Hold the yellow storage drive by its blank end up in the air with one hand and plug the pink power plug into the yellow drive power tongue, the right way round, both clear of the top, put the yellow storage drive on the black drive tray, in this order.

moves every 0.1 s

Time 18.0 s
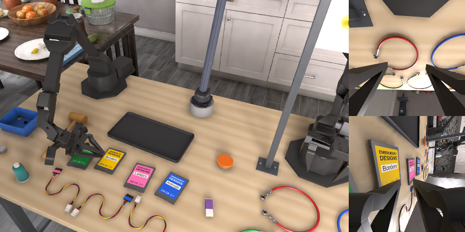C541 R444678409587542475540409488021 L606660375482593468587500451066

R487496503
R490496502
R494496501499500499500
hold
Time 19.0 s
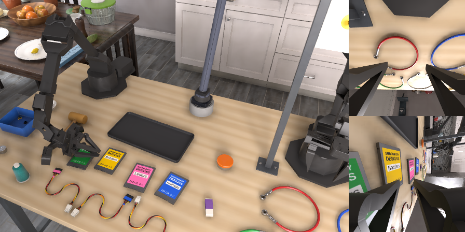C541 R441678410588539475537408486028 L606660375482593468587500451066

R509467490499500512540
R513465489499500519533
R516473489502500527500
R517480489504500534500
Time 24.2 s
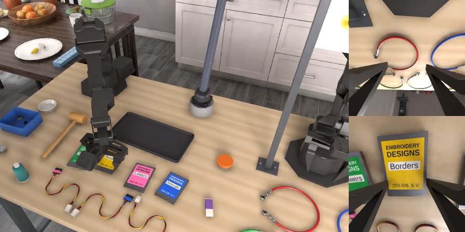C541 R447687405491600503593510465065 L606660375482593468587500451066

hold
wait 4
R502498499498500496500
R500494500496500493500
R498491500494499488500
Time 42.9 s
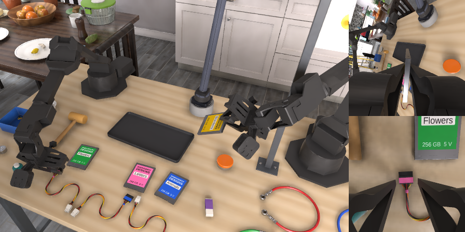C541 R405688398503599517597500478037 L536634404444563554571570493006

R497501500
hold
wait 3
R502484495497500500500
R505470492495500500500
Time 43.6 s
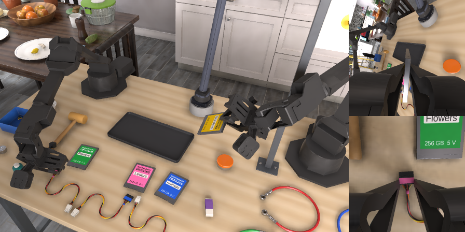C541 R405689398503598517597501478023 L536634404444563554571570493006

R508458491
R511446490
R515435490493500501500
R518429493
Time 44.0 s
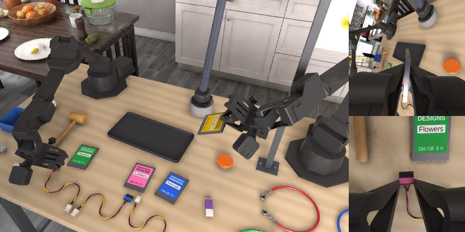C541 R406682398503598518597501477023 L536634404444563554571570493006

R518430495
R517434497
R513443498
R510452499
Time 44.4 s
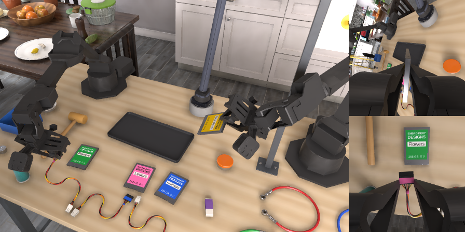C541 R411668398503598517597501477023 L536634404444563554571570492006

R507462498
hold
R504473496
hold
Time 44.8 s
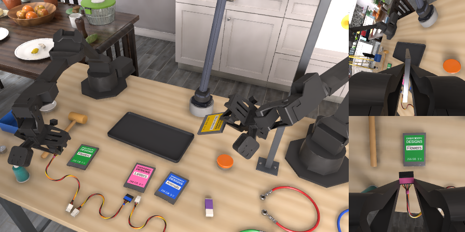C541 R412665399503598518597501477023 L536634404444563554571570492006

hold
hold
hold
hold
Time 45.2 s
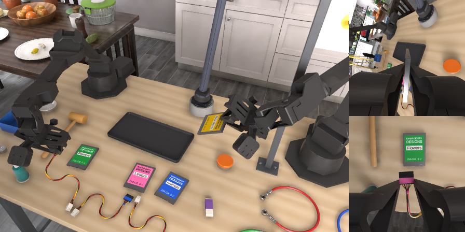C541 R412664399503598518597502477023 L536634404444563554571570492006

hold
hold
hold
R510478494495502499500
R517478492495504499500
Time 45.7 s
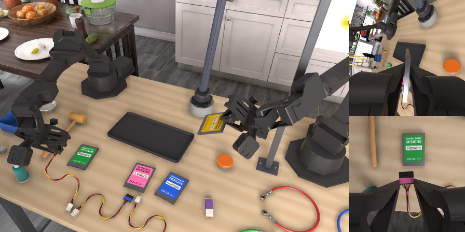C541 R412663398503599517597501476023 L536634404444563554571570492006

R531470490492508497500
R544463489490511495500
R558460492490517492500
R568456495489521489500
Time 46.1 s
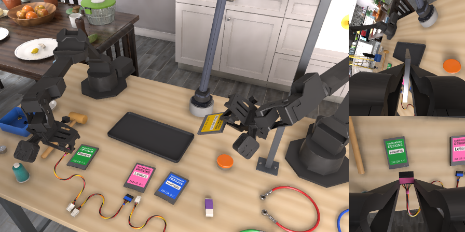C541 R425659396510599512592495460023 L536634404444563554571570492006

R573452498490525487500
R575453501492526485500
R575453505495526483500
R574451508496526482500
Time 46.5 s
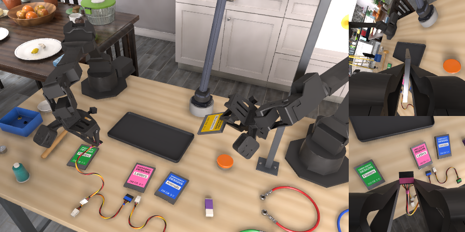C541 R447650396527596502573481435023 L536634404444563554571570492006

R573450512499526481500
R573451515501526480500
R574455518504526479500
R575460521507527478500
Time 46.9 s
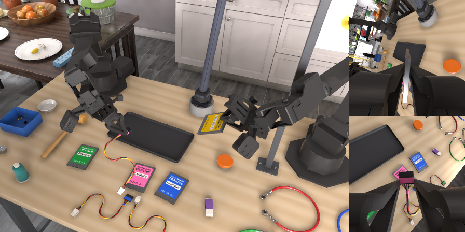C541 R470641400545589496544474414023 L536634404444563554571570492006

R576467524510529476500
R575472528513531474500
R573476531517533474500
R569479534521535473500
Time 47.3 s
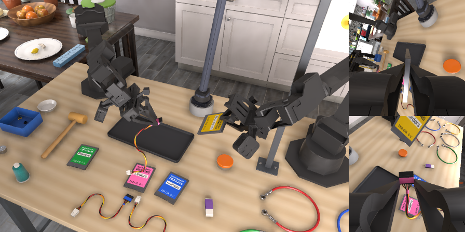C541 R492638407564576492504486401023 L536634404444563554571570492006

R564481536525536474500
R558484535526535475500
R554493526524531480500
R550501515520524485500
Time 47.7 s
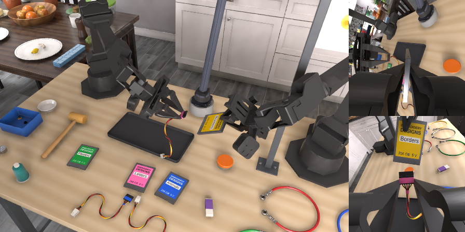C541 R511640417576563486467520408023 L536633404444563554571570492006

R543498504512515490500
R534494496505508493500
R522491493
hold
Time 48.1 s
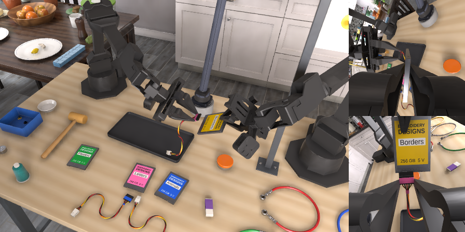C541 R520642417578560484460530414023 L536633404444563554571570492006

R507485496497501497500
hold
hold
hold
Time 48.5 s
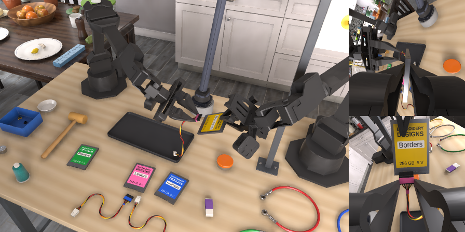C541 R520642416578560483459530414023 L536633404444563554571570492006

hold
hold
hold
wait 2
R501488503498500497500
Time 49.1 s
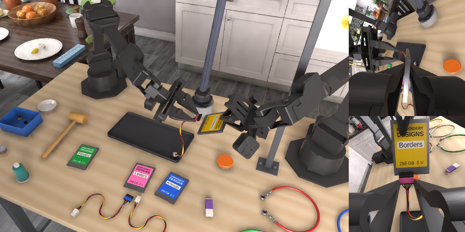C541 R520642416578560483459530414023 L536633404444563554571570492006

R499491506499500497500
R500502508501500498500
R504508508502500498500
R508503504
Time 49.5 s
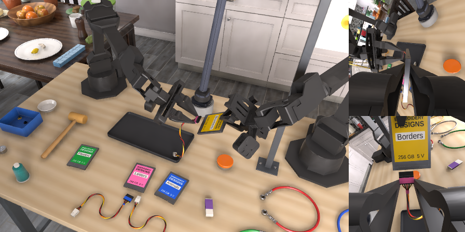C541 R520645417579560485459532415023 L536633404444563554571570492006

R511498500499499497500
R512495499
R511491498498500498500
hold
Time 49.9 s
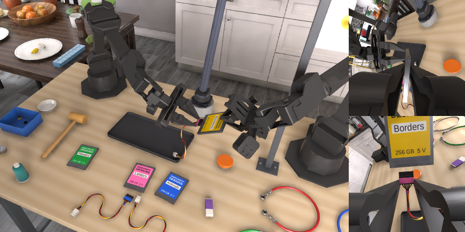C541 R522648418579560486459534415023 L536633404444563554571570492006

R508487498
hold
hold
hold
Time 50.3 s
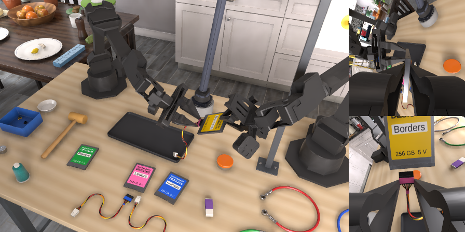C541 R523648417579560485459533415023 L536633404444563554571570492006

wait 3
R505486499498499498500
R506486500
R506485500
hold
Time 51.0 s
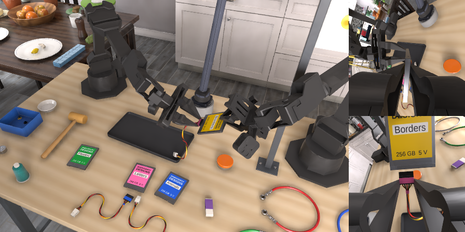C541 R523648417579560486459533415023 L535633404444563554571570492006

hold
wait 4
R505482499496500498500
R505477499495500497500
R505474499
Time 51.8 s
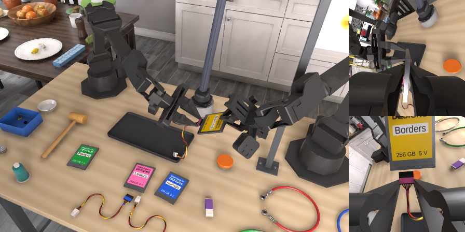C541 R523648417579560485459533415023 L535633404444563554571570492006

R504471500495500497500
R504471500
R504471500
R504471501495499496500
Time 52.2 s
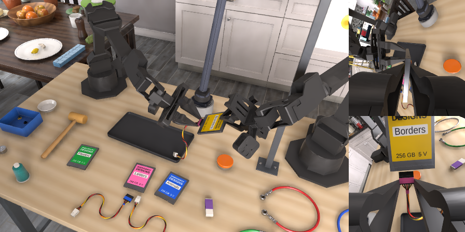C541 R523647417578560485459533415023 L535633404444563554571570492006

hold
hold
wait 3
R505476498497501496500 L498490503
R506478496498502495500 L498491504500501502500
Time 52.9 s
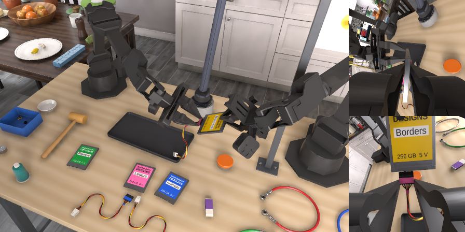C541 R523647417579560485459533415023 L535633404444563554571570492006

R507476495499502494500 L498491506
R508474495498502493500 L498492507500502502500
R508474494
L498492507
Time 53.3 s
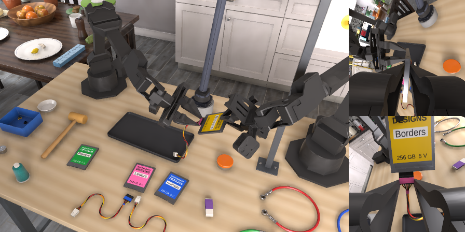C541 R524647417580559486459535416023 L536633404444563554571570492006

hold
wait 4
R508467495496502492500 L497498512500503501500
R511460495496503490500 L497504516501504499500
R512454495496504488500 L496506519501505499500
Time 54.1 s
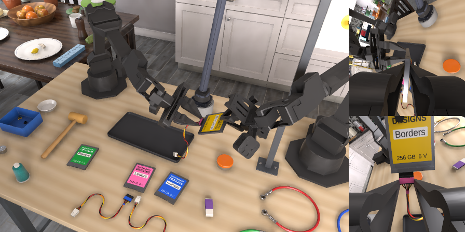C541 R524647417580559486459535416023 L536633404444563554571570492006

R514448495496505486500 L496508523502506498500
R516442495495505485500 L496510526502507498500
R517436494494506483500 L496512530502508497500
R518431494494506483500 L496514533502509497500
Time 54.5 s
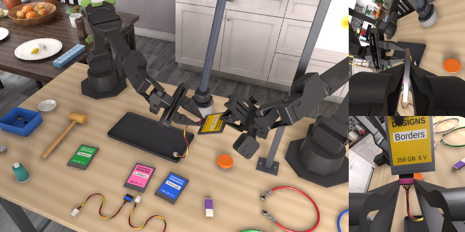C541 R524646416581556485458538418023 L535634404444563554571570493006

R518429495493505483500 L497514535502510497500
R518429495 L498514537502511496500
R517429495492505484500
hold
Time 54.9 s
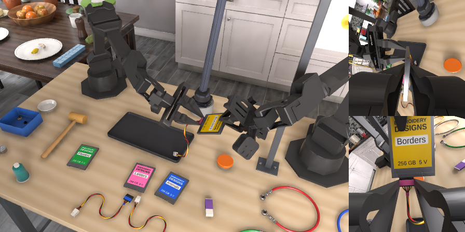C541 R525645416582555485458540418023 L535634404443563553571570493006

R515433495 L499513536
R512445497492503489500 L498510531502509497500
R508459499493501494500 L498507524502507498500
R504471501493499498500 L498504518501505499500
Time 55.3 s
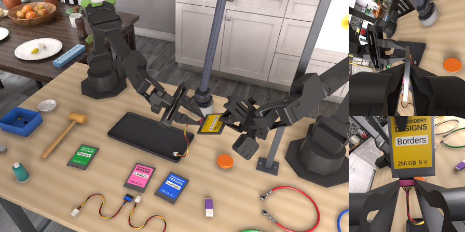C541 R525645416582555485458540418023 L535634404443563553571570493006

R501481502494498501500 L498501512501504500500
R499486503494497502500 L499497509501503501500
R498490503495497502500 L499495505501501502500
R497491503496497502500 L499493502
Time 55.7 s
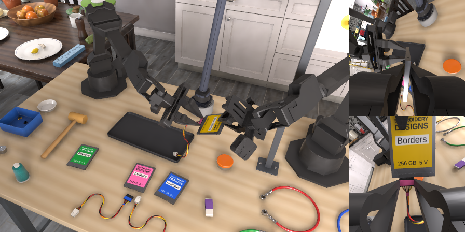C541 R525647417580558486459537417023 L535635405445564554572569492006

R496492502
hold
L499492499
R496492501497499501500
hold
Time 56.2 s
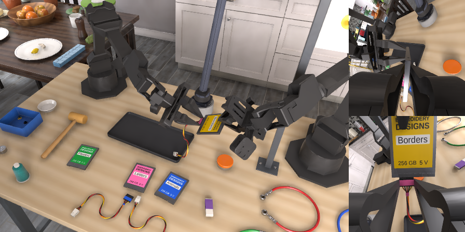C541 R524647418580558486459536416023 L535636405445564554572569492006

hold
hold
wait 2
R498488501498500499513 L499493500500500502500
R500485500498500498500 L499493501
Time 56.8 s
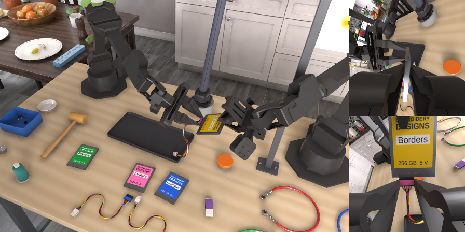C541 R524647418580559486459536416027 L535636405445564554572569492006

R500484500 L499494502
R500482500
R495477501497500497500
R489472503497500497510
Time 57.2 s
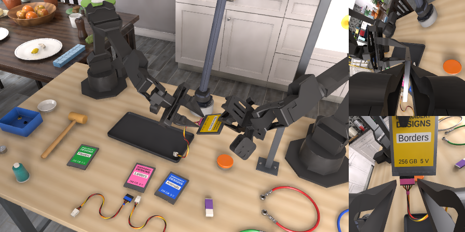C541 R524647419580559487460536416040 L535636405445564554572569492006

R478464504497501497500
R470456502497501498500 L499494502500500501500
R474452493499500501500 L499494502504496498500
R485452484501498506500 L499494501508491493500
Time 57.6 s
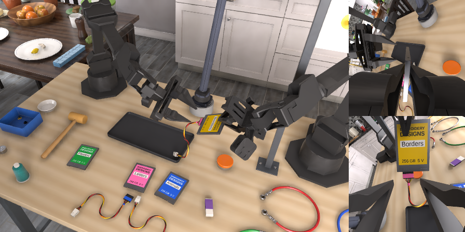C541 R517640419579560489459538417046 L535636405445564554574568495006

R501453479500496508500 L499494501515483487500
R513463479500495509500 L499494501521476481500
R516474482500496508500 L499494500528468475500
R517479487499496507500 L499494500532462470500
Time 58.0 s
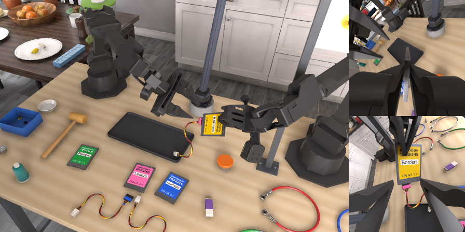C541 R519632412573568493458536417046 L535636405445564555584544533006

R515483493499497505500 L499494500535459467500
R511485496498498503500 L499494500536459466500
R507486498 L499494501533462469500
R506487499 L499494501529467473500
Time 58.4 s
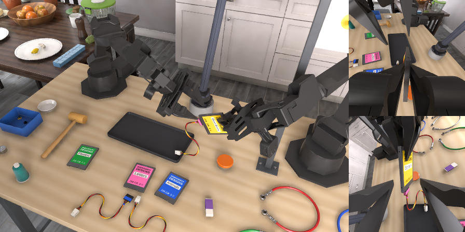C541 R522631410569572495458534416046 L535636405445564555564490576006

R508491500 L498494500522474480500
R513495500 L498494500515481486500
R519500500 L498494500509489492500
R523503500497500498500
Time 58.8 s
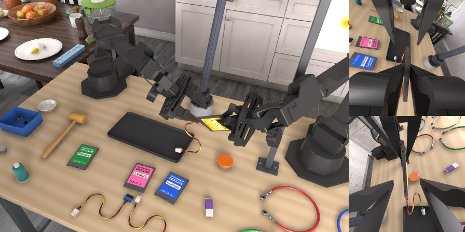C541 R524634409569572495458534416046 L535636405445564554543466584006

R524505500 L499493501
R524506500497500498487
R522504500
R520502500498500498460
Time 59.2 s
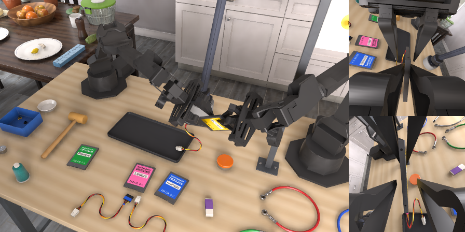C541 R530640409569572495458534416030 L535636405446564554542465584006

R515497500498500498465
hold
hold
hold
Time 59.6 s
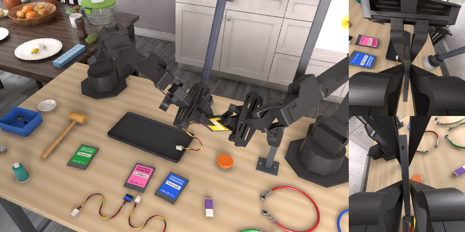C541 R533642409569573495458534416006 L535636405446564554542465584006

hold
hold
hold
R502487500 L498493501500500502537
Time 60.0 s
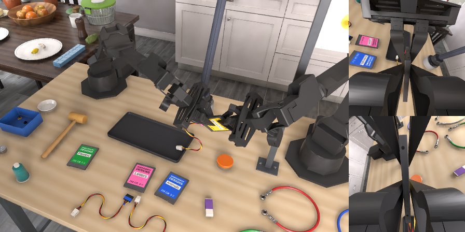C541 R533642409569573495458534416006 L535636405446564554542465584006

R502487500498500498500
R502487501
R501487502
R499484503
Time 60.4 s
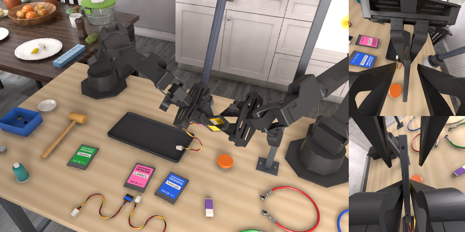C541 R533642409569573495458534416006 L535636405446564554542465584041

R496483505497500497500
R492485509
R488485512
R480487515493498496500
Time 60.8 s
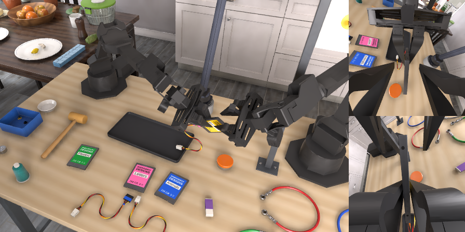C541 R531646412568573497459534415006 L535636405446564554542465584043

R472494516489496498500
R460495511479488501500
R452494505468480504500
R447492501461474506500
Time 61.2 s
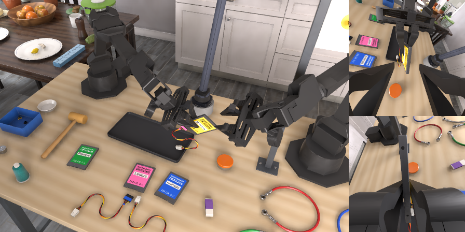C541 R520652417566575493475513404006 L535636405446564554542465584043

R446491500459471508500
R446492502459470510500
R447493505460469511500
R448496509460468513500
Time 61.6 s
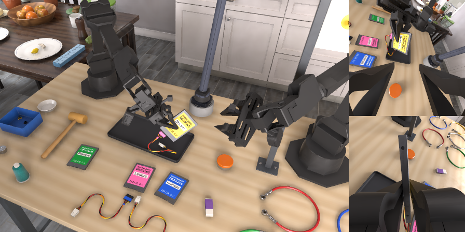C541 R503655418561577483513470406006 L535636405446564554542465584043

R448499511461467514500
R448502514463467516500
R450505517465467516500
R460511525468469516500
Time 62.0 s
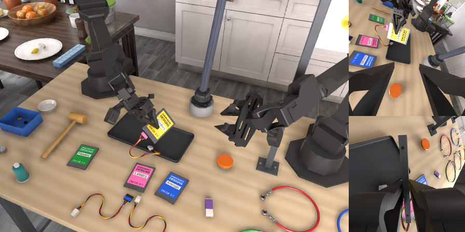C541 R487661423554580476554444437006 L535636405446564554542465584043

R474517533472472514500
R491520537480481509500
R504518537487489504500
R511513531493495501500
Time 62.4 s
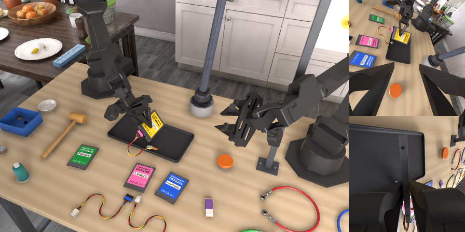C541 R483670435551581472572442462006 L535636405446564554542465584043

R511506523
R508499513
hold
hold
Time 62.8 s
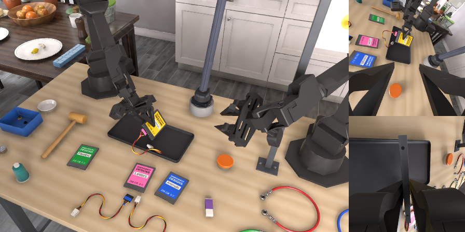C541 R485674439550582472572442462006 L535636405446564554542465584043

hold
hold
hold
hold
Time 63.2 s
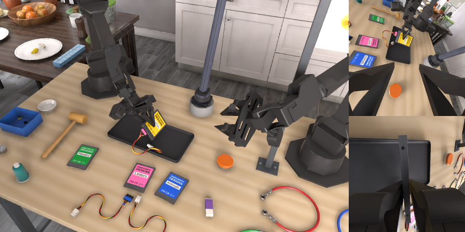C541 R485674439550582471572442462006 L535636405446564554542465584043

hold
R497493499497499500500
R491497500
R487504502497500500500
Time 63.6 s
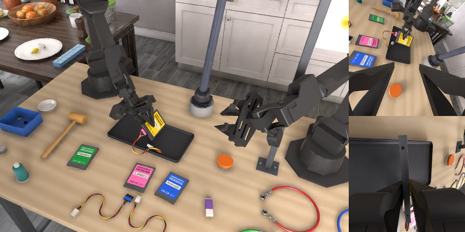C541 R484675440550582472574443464006 L535636405446564554542465584043

R485509502498501500500
R487510502499502500500
R491511502
R495510501
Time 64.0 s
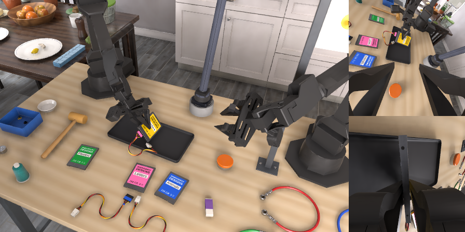C541 R480679442549582472574443464006 L535636405446564554542465584043

R497508500
R498504498
R498501497499501500513
R501494496498500499500
